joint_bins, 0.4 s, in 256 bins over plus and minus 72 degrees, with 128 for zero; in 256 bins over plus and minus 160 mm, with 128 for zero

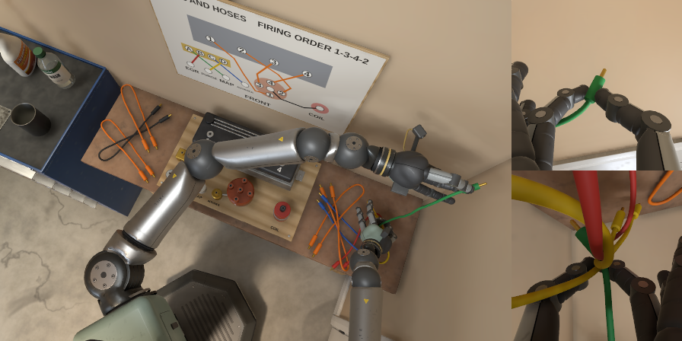R joints 98 13 -114 72 -34 -19 39, 808 0 136, 73 23 -65, -31 95 0, 0, tips 0 -8 144, 23 88 140, 0 3 146, -23 78 145. L joints 98 27 -66 66 -24 10 -108, 809 -3 604, 62 -78 8, -24 -8 97, 4, tips 0 7 140, 23 -78 145, 0 -15 148, -23 -78 145. Torso joints 700. Base. Camera 361 48 1309, 14 26 -96, 87 -50 0

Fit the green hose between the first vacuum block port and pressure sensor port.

128 128 128 128 128 128 128 0 128 128 128 128 128 128 128 128 128 128 128 128 133 125 128 122 125 130 129 0 128 129 130 128 128 128 128 128 127 128 128 128 128 128 128 128
